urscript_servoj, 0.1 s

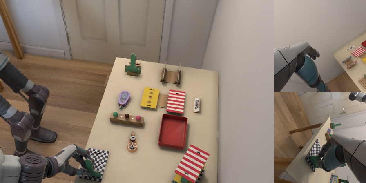R joints 116 84 -114 105 140 -33 -130, 649 -434 850, 64 9 -77, -14 99 0, 0, tips 22 48 153, 30 68 155, 6 68 155. L joints 101 53 -33 109 64 -108 37, 705 332 1264, 0 0 -100, -100 0 0, 119, tips 22 14 152, 30 -130 154, 6 -130 154. Torso joints 432. Base. Camera 940 -887 1885, -15 64 -76, 97 25 2
servoj([2.0323, 1.4672, -1.9836, 1.8271, 2.4458, -0.5756, -2.2670]) # right
rq_move(255) # right
set_thumb([0.022, 0.048, 0.153]) # right
set_index([0.030, 0.068, 0.155]) # right
set_middle([0.006, 0.068, 0.155]) # right
servoj([1.7589, 0.9218, -0.5672, 1.9059, 1.1242, -1.8789, 0.6397]) # left
rq_move(0) # left
set_thumb([0.022, 0.014, 0.152]) # left
set_index([0.030, -0.130, 0.154]) # left
set_middle([0.006, -0.130, 0.154]) # left
set_torso([0.432])
set_base([0.000, 0.000, 0.0000])

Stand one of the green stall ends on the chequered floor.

servoj([2.0309, 1.4656, -1.9848, 1.8265, 2.4446, -0.5755, -2.2672]) # right
set_thumb([0.023, 0.054, 0.152]) # right
set_index([0.030, 0.064, 0.153]) # right
set_middle([0.006, 0.065, 0.154]) # right
set_base([0.000, 0.000, 0.0001])
